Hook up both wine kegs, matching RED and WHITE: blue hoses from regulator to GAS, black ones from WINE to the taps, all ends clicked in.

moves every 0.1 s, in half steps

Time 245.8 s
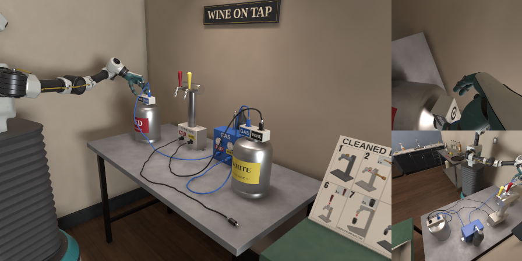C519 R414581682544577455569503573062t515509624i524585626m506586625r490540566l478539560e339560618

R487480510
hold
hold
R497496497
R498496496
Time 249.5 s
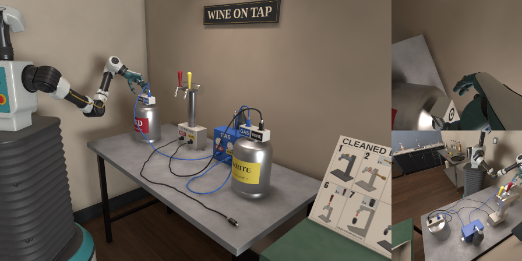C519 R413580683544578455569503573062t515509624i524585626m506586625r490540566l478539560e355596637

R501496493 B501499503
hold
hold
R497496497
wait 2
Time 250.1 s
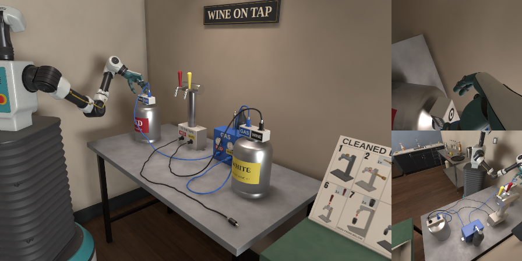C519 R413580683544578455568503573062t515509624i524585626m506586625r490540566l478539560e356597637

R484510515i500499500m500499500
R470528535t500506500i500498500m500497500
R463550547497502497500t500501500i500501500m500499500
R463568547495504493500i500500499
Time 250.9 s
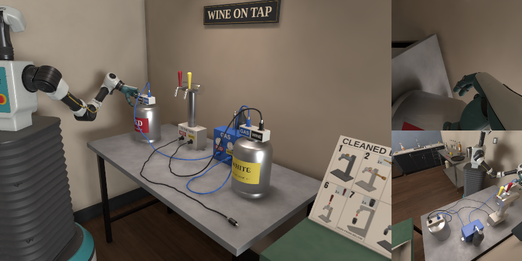C519 R405606694548569445574502567060t515510624i524584625m506585625r490540566l478539560e343603636

R499604502489510488500
R504602495491508489500
R506598490492506491500
R508590488494506492500
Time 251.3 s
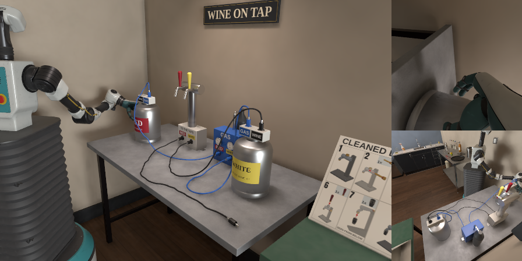C519 R406626694549561437578501562060t515510624i524584625m506585625r490540566l478539560e341606633

R510578485497504495500
R511562483498502496500
R511546483
R509532487
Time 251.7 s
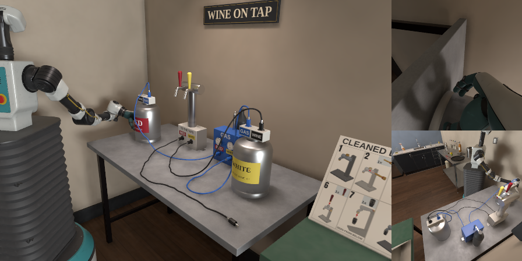C519 R409643691549557434580500560060t515510624i524584625m506585625r490540566l478539560e342607632

R509516484
R511502481
R512494479
R511494481
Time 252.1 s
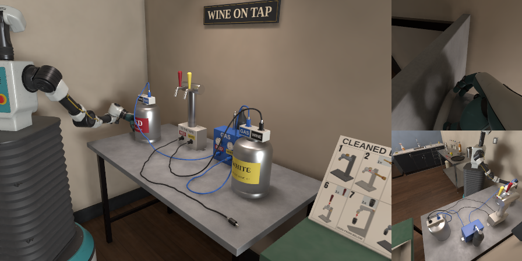C519 R411645688550557435580500561060t515510624i524584625m507585625r490540566l478539560e344609629

R512498476
R516498472
R521498466m498499501
R525500461
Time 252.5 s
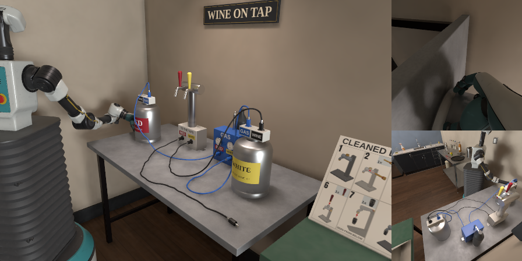C519 R412645687551558437578500563061t515509624i524584625m510587623r490540566l478539560e344612626

R528500458m495497503
R530502452m493496504
R531502451t496511500i500496500m495490501
R534504448r500500499l500500499
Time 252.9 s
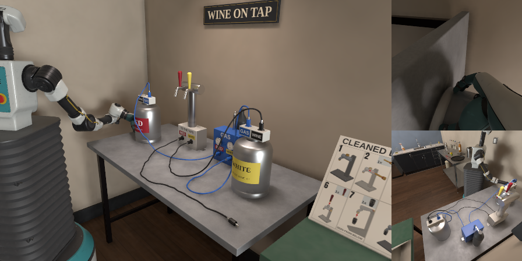C519 R414644684552558437578500563072t522504624i524584625m510597626r490540566l479539559e345613623

R537504444r500500498
R532504453l500500498
R523504464
R516504472
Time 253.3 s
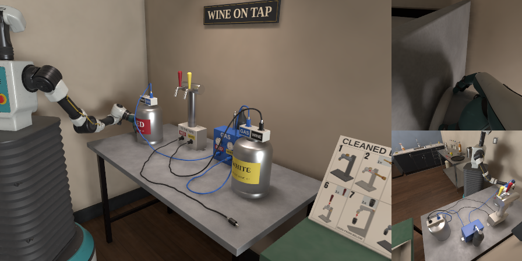C519 R418645679550558435579500561071t521503624i524582625m509596625r490540564l479539558e348615620

hold
hold
hold
hold
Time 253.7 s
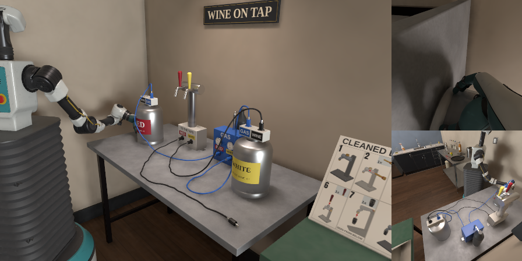C519 R419645678550558435579500561071t520503624i524581625m508596625r490540564l478539557e348615619

hold
hold
R514500475
R521500466
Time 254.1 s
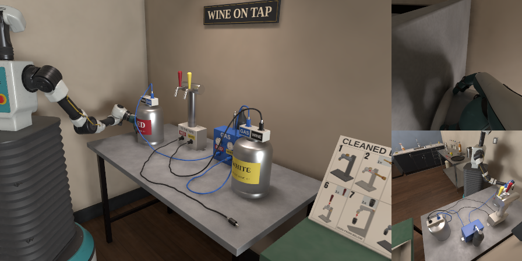C519 R420645677550558436579500561070t519503624i524580625m508596625r490540564l478539557e349616618

R530500455
R535502446
R543504437
R547504432
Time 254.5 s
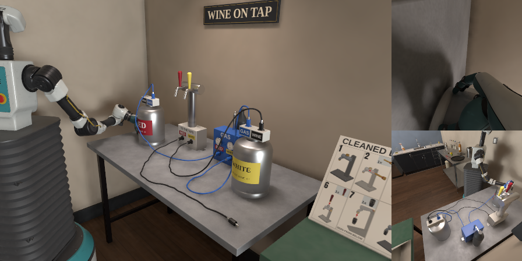C519 R422645674550558435579500561071t522503624i524581625m509596625r490540564l479539557e352617614

R544504435
R540504440
R538502443
R538502443
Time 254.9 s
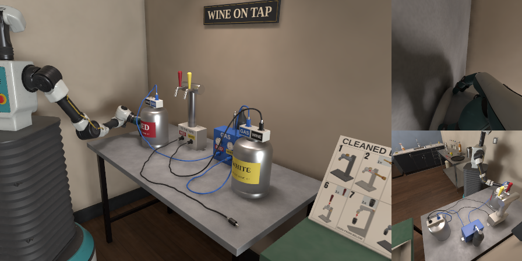C519 R429645665550558435579500561070t523503624i524581625m508596625r490540564l479539557e356619607

R538502443
R538502443
R537502444
R531502451
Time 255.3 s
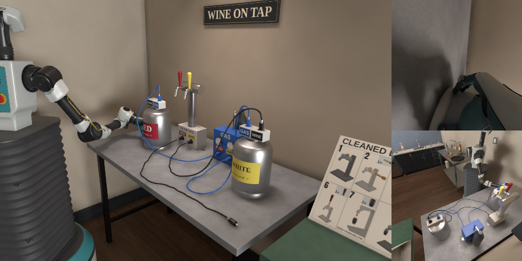C519 R434645658549558435580500561070t523503624i524581625m508596625r490540564l479539557e361619601

R522502461
R516502472
hold
hold
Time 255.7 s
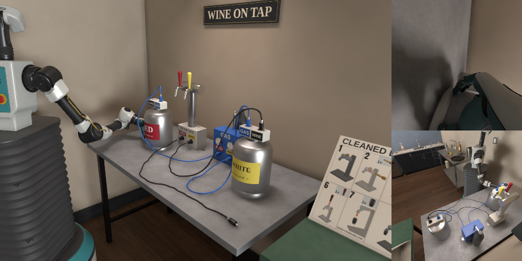C519 R435645656549558435580500561070t523503624i524581625m508596625r490540564l479539557e362619599

hold
hold
hold
hold
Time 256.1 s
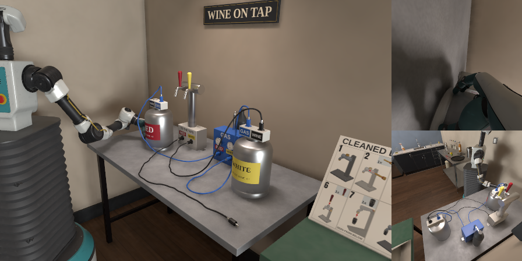C519 R436645655549558435580500560070t522503624i524581625m507596625r490540564l478539557e363619598

hold
hold
hold
hold
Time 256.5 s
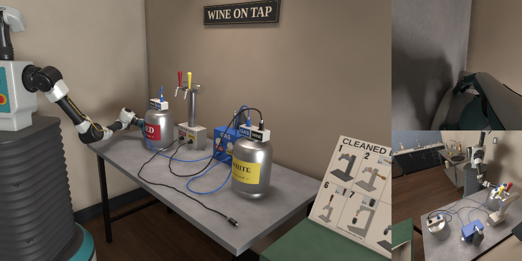C519 R436645654549558435580500560068t520504624i524580625m507595626r490540564l478539557e363620597

hold
hold
hold
R482490519
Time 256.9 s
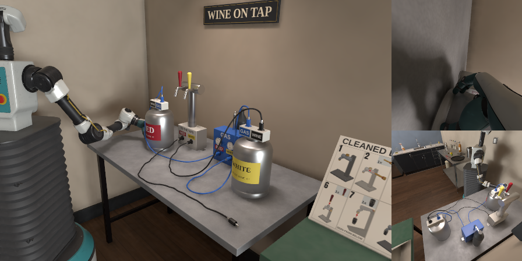C519 R437645654549558435580500560065t519507625i524580625m507593626r490540564l478539557e363620597

R461482546
R445460568t498507499i500498499m500494499
R439436574t500507499i500495499m500495499r500501499
R442408566502498501500t500502500i500496500m500496500r500500502l500500502
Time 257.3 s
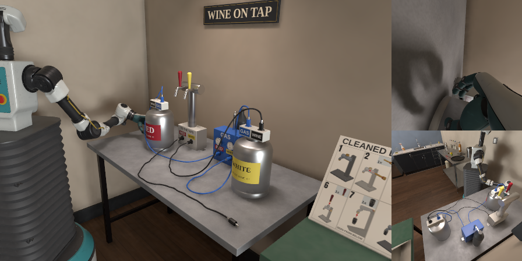C519 R427638666549557435580500560047t516518624i524578625m506582625r490540564l478539557e355618610

R446392551t499502501i500496501m500489501
R441390542506494505500t499502501i500496501m500489501
R429394540509490508500t500503500i500496500m500495500
R419398539512486510500t500504500i500495500m500497500
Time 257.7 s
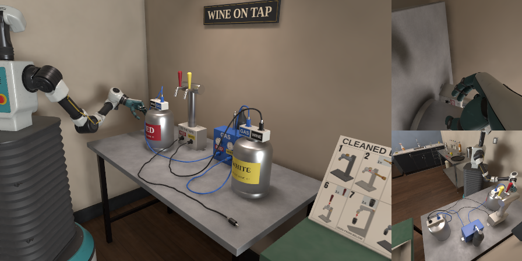C519 R414617676550562439577500564036t515521625i524573626m506571626r490540566l478539559e349614621

R432418531512486510500t502519495i499490498m500490497r500500499
R464458514t500501500i500499500m500498500r500501500l501500500
Rt500498500i500501500r500500501
R500500497r500500501
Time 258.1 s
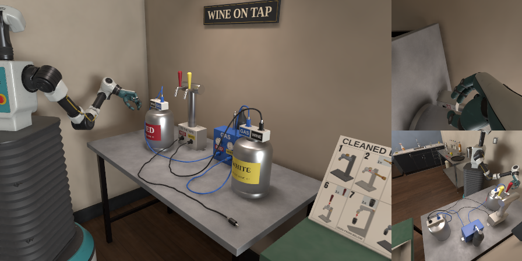C519 R405607681551567446573500569026t515527624i524569625m506568625r490540566l479539559e343612626

hold
hold
R488468514508492506500
R481438531515482513500
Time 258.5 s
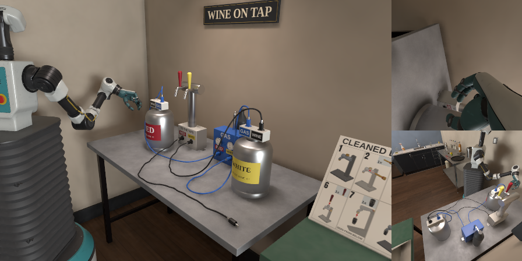C519 R405605682551569448572500570030t515524624i524570625m506569625r490540566l479539559e343611627

R478414542524474518500
R479408543527468520500
R489412535529462525500
R496424523529460525500
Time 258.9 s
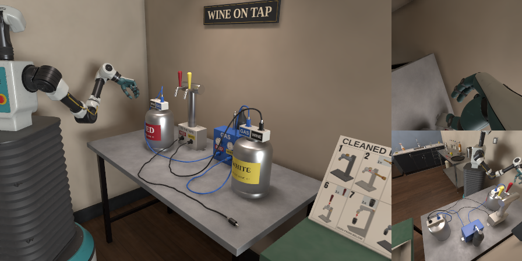C519 R401588692548584473554496584030t515524624i524570625m506569625r490540566l479539559e346604634

R502436510529458525500
R503442503527456523500
R500442494523454522500
R492442488517454523500
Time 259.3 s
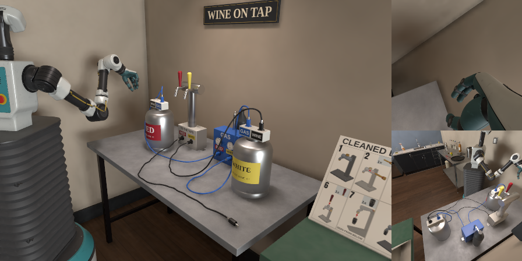C519 R402576694537593503527486595030t515524624i524570625m506569625r490540566l479539559e364600629

R481438479512456523500
R469434471506458524500
R456428465502458525500
R443424459498458527500
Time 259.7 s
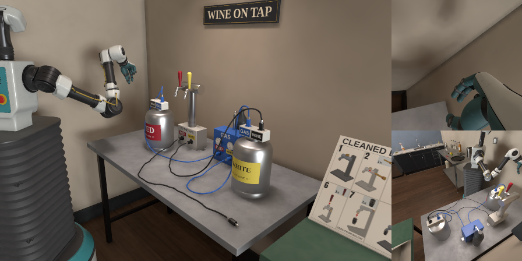C519 R395564690518597517498483599030t515524624i524570625m506569625r490540566l479539559e386589618

R438428458496462526500
R441438461496470523500
R457458474499480517500
R479478488499490510500
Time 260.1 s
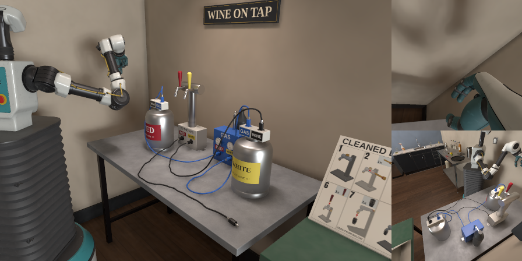C519 R385552682501599517480484597030t515524624i524570625m506569625r490540566l479539559e397577612

R493492496
R497496500
hold
B500499498
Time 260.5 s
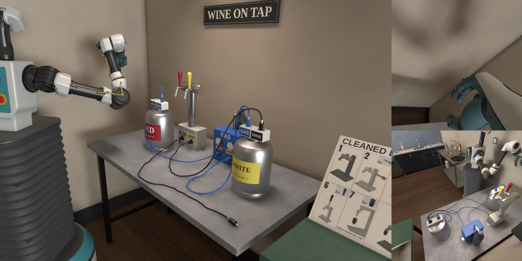C519 R383551682498599517478483596030t515524624i524570625m506569625r490540566l479539559e398576612

B498496493
B496491486
B493485479
B491480472
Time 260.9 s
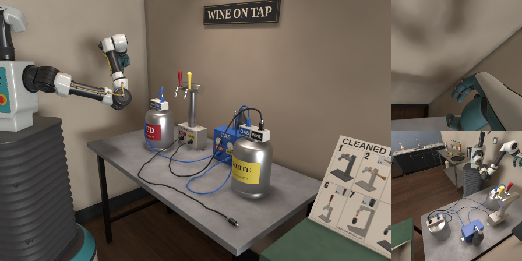C519 R390551676499599516482484597030t515524624i524570625m506569625r490540566l479539559e403576604

B489476465
B487473458
B485469452
B484466448
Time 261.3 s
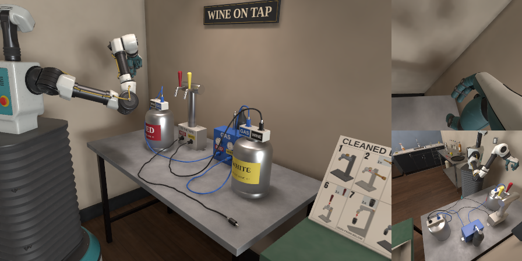C519 R412551654500599517494484598030t515524624i524570625m506569625r490540566l479539559e416576582

B482464444
B480461440
B479459437
B479458435
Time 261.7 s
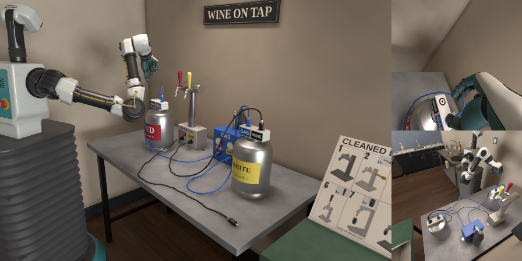C519 R436551623503599516509483598030t515524624i524570625m506569625r490540566l479539559e430576546

B479458434
B479458434
B479458435
B479459437
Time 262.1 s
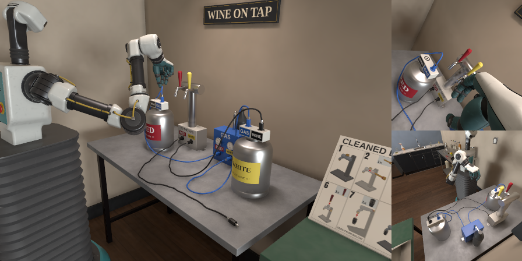C519 R461551574507599515531483594030t515524624i524570625m506569625r490540566l479539559e437576506

B480461440
B482463443
B483465446
B485468451
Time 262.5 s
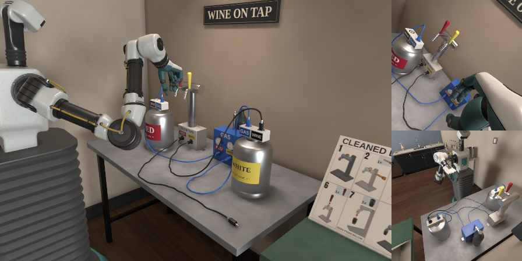C519 R472551531509599514546483587030t515524624i524570625m506569625r490540566l479539559e437576469

B487472456
B488476462
B490480469
B493484476
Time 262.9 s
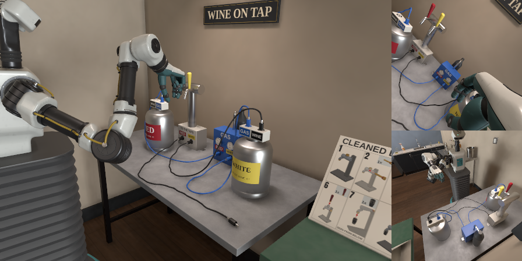C519 R475551502511599513556483581030t515524624i524570625m506569625r490540566l479539559e433576445

B495489483
B497494491
hold
hold
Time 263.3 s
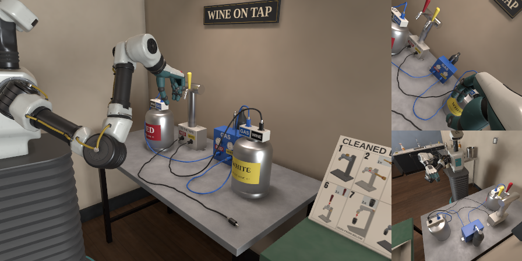C519 R475551494511599513559483579030t515524624i524570625m506569625r490540566l479539559e432576438

hold
hold
hold
hold
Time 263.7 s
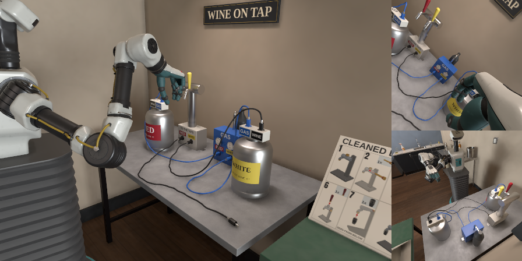C519 R476551494511599512559483579030t515524624i524570625m506569625r490540566l479539559e432576438

hold
hold
R519514487496504502500
R543534471493508505500
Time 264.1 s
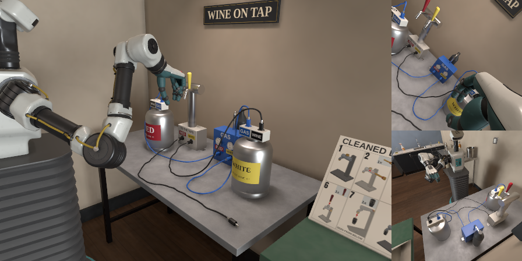C519 R477552493511599511560484579030t515524624i524570625m506569625r490540566l479539559e432577438

R563552457492512506500
R571560450490514505500
R572566443489514504500
R570568442489514504500
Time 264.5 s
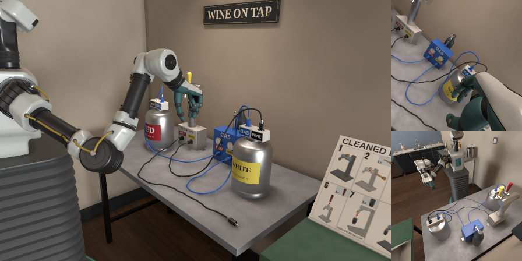C519 R492565483507600504567492574030t515524624i524570625m506569625r490540566l479539559e429579436

R569572438490514502500
R565574439493514502500
R562580442494514500500
R558586450496514499500
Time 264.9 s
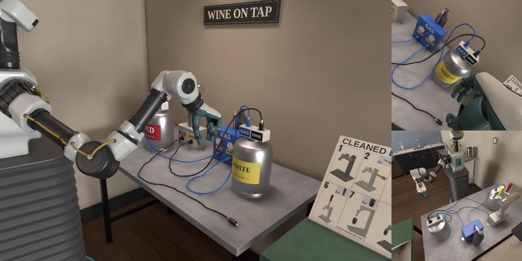C519 R506582470504600498574498567030t515524624i524570625m506569625r490540566l479539559e427582434

R554596462497512497500
R549600470500510497500
R545604475500510497500
R542604478500510494500
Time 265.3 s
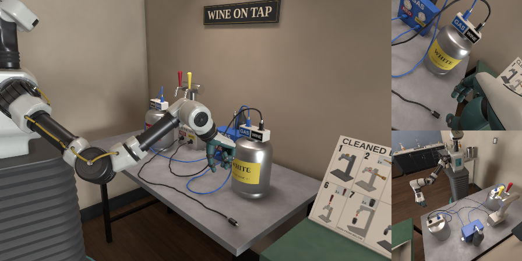C519 R518604462504600497580498561031t515524624i524570625m506569625r490540566l479539559e425588436

R537604481500510494500
R531600482500510494500
R526586485500510494500
R520572488501508493500
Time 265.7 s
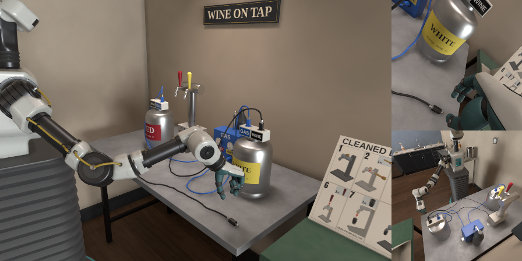C519 R525625457507600496584496555031t515524624i524570625m506569625r490540566l479539559e424593441

R513558490500506494500
R508544494498504496500
R504520498
R500502500500502497500
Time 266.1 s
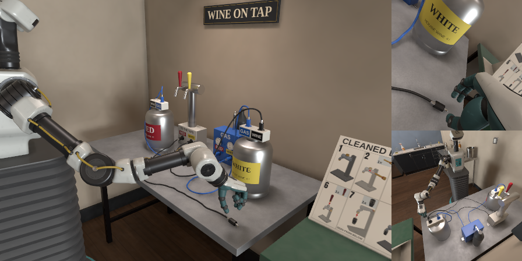C519 R528635456509599496585494552031t515524624i524570625m506569625r490540566l479539559e424594444

hold
hold
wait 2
R497496500
R500496500
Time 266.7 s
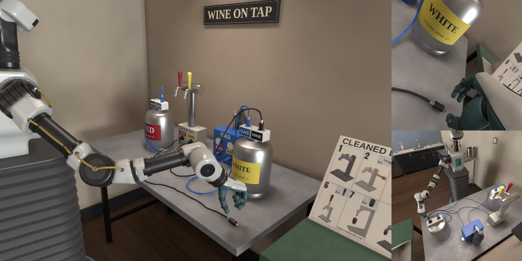C519 R528635456510599496585493552031t515524624i524570625m506569625r490540566l479539559e424595444

hold
hold
hold
R493518515500494500500
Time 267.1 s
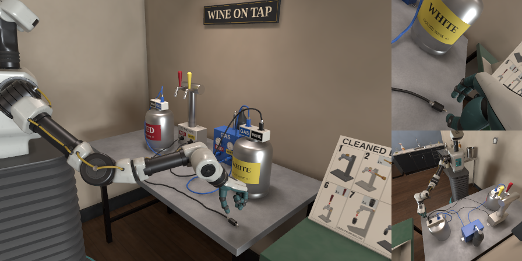C519 R529635456510599496585493552031t515524624i524570625m506569625r490540566l479539559e424594444

R489542525500488500500
R491556526500486500500
R494552519498490499500
R497542513501494498500
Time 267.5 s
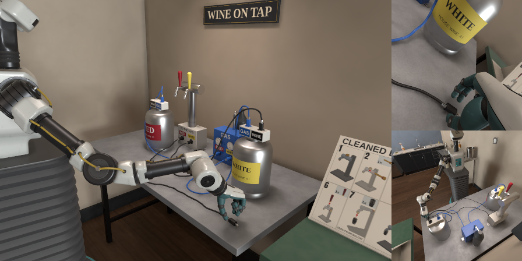C519 R528646460510599497581494559031t515524624i524570625m506569625r490540566l479539559e424596449

R497530503
R498512499
hold
R496500502
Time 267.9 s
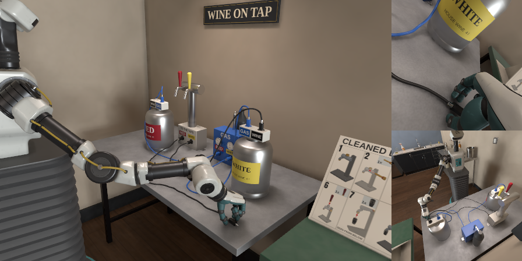C519 R528650461511599497580493559031t515524624i524570625m506569625r490540566l479539559e425595450

Rt499501501
Rt499504501i500496500m500497500
Rt500504500i500498500m500497499
Rt501511497i500495499m500494498r500500497l500500498
Rt501517495i499492498m500491497
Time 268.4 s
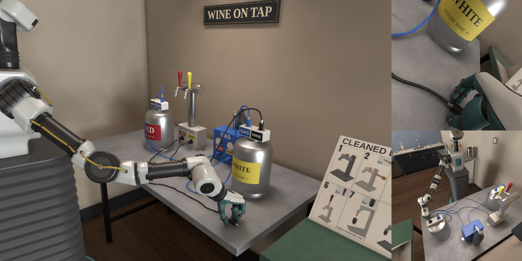C519 R528650461511599497580493559026t515526625i524567625m506567625r490540566l479539559e425595451

Rt502518495i499491498m500491498r500500497l501500497
Rm500494498r500500497l501501497
Rt501511497i499495499m500492498r500500497
Rm500491497r500500497l500500498
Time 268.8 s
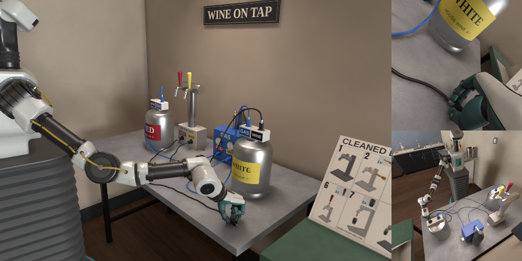C519 R528650461511599497580493559011t516536622i523561624m506562624r490540561l479540555e425596450

Rt500512496i499494499r500500497l500500498
Rt500510497i500495499m499492497l500500498
R496492499r500501497l500501498
R496472499t500512496m499492497l500501498
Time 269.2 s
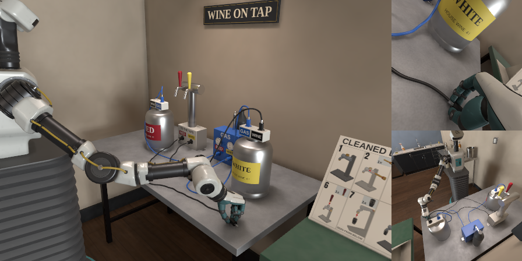C519 R528650461511599497580493559010t516535623i523560624m506561624r490540558l479540553e425596450

R496444502m500492497
R498412506503506497500t500514495i499495498m500491497r500501499l500501499
R497394510505514494500i499494498
R496380517512526489500
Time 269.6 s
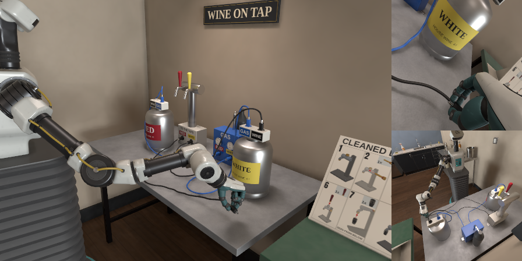C519 R528635462513599499583490555010t516535623i523560624m506561625r490541557l478541551e423596445

R491374526517538486500t499515495r499501499
R484376534523544483500
R476378537527544481500
R468380538529542478500m500490496r500501500
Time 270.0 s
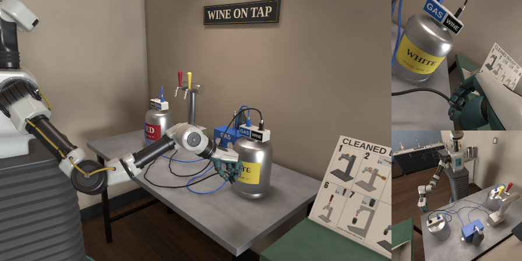C519 R526609468526596508593473527010t516536623i523559624m506561625r490542556l478542551e418599439

R462386536531540476500t501515494i499493498
R456394533532538475500
R452400532533536473500
R447406528535534472500
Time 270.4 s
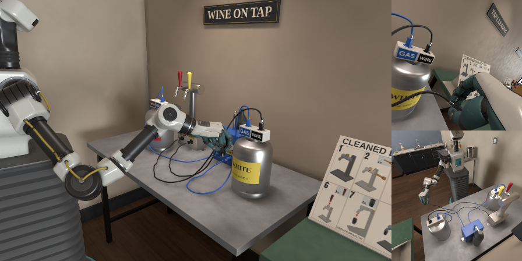C519 R518587476547587519588454493009t516535623i523559624m506561625r490543556l478542551e414602437

R442412525537534471500
R441422520537530471500
R439426516540528471500
R437432512540528471500
